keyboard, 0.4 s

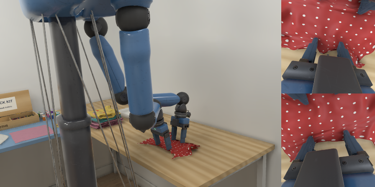R 79 548 1285, 17 98 12, 57 0 -82, 80. L 165 548 1344, -16 98 -13, -64 0 76, 54. Base. Camera 1368, -1 20 98, 100 7 0

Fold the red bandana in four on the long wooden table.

R> x3 L> f1
